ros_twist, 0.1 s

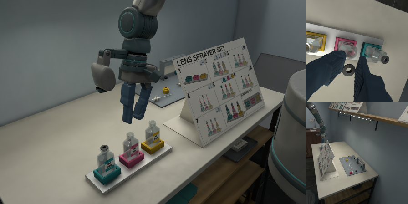R 462 339 162, -8 26 -96, 10 96 25, 20. Base. Camera 3 714 532, 61 -63 -48, -72 -70 -1

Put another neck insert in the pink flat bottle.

twist: {linear: {x: -0.039, y: 0.030, z: -0.071}, angular: {x: -0.01, y: -0.04, z: 0.00}}
gripper: {position: 0.019}
cmd_vel: {linear: {x: 0.000, y: 0.000}, angular: {z: 0.00}}
